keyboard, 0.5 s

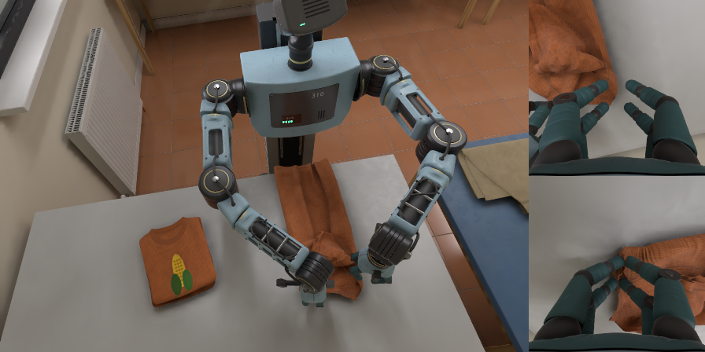R 73 928 190, 3 100 0, 3 0 100, 0, tips 19 2 130, 19 17 130, -19 10 132, -19 -6 132. L 222 864 229, 0 100 0, 97 0 -24, 22, tips 19 19 131, 19 -19 131, -19 -19 132, -19 19 131. Base. Camera 1753, -5 84 53, 100 6 0

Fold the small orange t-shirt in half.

L> a2 f2 s2 e17
